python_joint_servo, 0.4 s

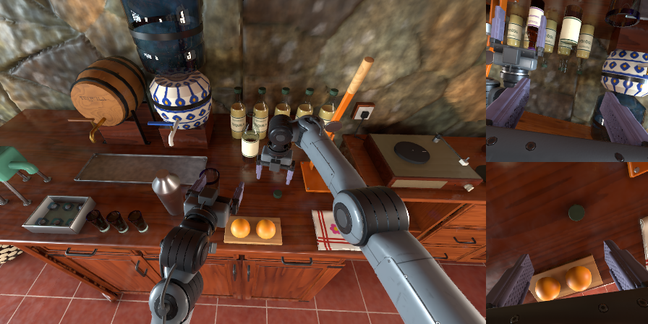R joints 77 6 2 13 -74 -90 -84, 686 -246 1145, 0 0 -100, -48 -88 0, 94. L joints 17 -8 -28 114 2 -59 0, 589 -51 1281, 85 -45 -29, 47 88 0, 94. Torso joints 590. Base. Head -14 46. Camera 238 -20 1725, 68 -17 -72, -25 -97 0
right.servo_j([1.336, 0.112, 0.027, 0.231, -1.292, -1.573, -1.469])
right.gripper.move(0.094)
left.servo_j([0.289, -0.141, -0.491, 1.990, 0.034, -1.031, -0.007])
left.gripper.move(0.094)
torso.move(0.590)
base.move(0.000, 0.000, 0.000)
head.move(-0.248, 0.801)

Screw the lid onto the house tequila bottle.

right.servo_j([1.335, 0.112, 0.027, 0.231, -1.297, -1.572, -1.464])
left.servo_j([0.287, -0.141, -0.491, 1.992, 0.034, -1.032, -0.007])
base.move(0.015, -0.016, 0.006)
head.move(-0.246, 0.804)
